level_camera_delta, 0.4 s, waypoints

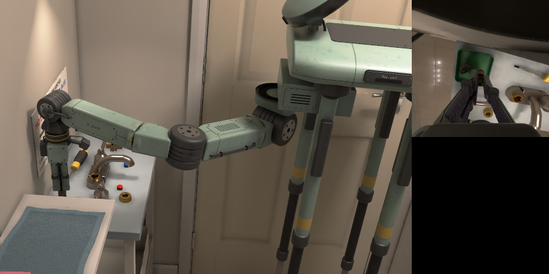R -357 860 1214, 0 100 0, -19 0 98, 10. Camera 954, 3 49 87, 100 -6 0

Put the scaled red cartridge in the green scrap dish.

R500534501500500500490
